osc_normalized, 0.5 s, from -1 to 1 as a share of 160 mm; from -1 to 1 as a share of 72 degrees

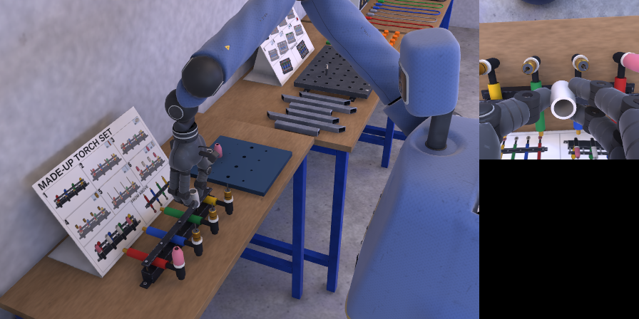R 582 175 169, -1 1 -100, 2 100 1, 14, tips 0 -18 176, 15 19 178, -15 17 178. Base. Camera -79 963 998, 45 -68 -58, -86 -52 -5

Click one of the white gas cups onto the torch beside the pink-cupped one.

[-0.112, 0.185, -0.106, 0.004, 0.003, 0.070, 1.00, 0.000, 0.000, 0.000, 0.000, 0.000, 0.000, 0.000, 0.000, 0.000, 0.000, 0.000, 0.000]
